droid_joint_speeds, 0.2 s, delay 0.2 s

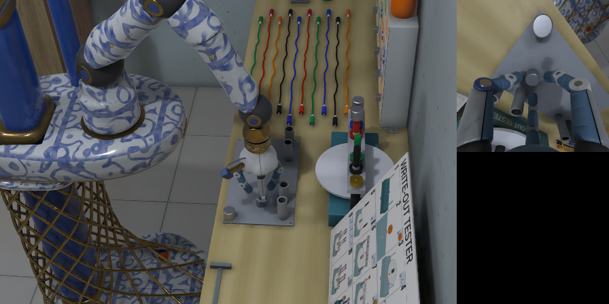R joints 31 37 13 120 -20 25 -103, 427 -134 45, 0 0 -100, -17 98 0, 42, tips 0 -29 146, 25 14 146, -25 14 147. Torso joints 575. Base. Camera 544 -1331 1302, -11 72 -68, 99 8 -7

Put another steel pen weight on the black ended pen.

[-0.03, 0.06, -0.03, -0.01, -0.02, -0.06, 0.02, 0.71, 0.000, 0.000, 0.000, 0.000, 0.000, 0.000, 0.000, 0.000, 0.000, 0.000, 0.000, 0.000, 0.00]
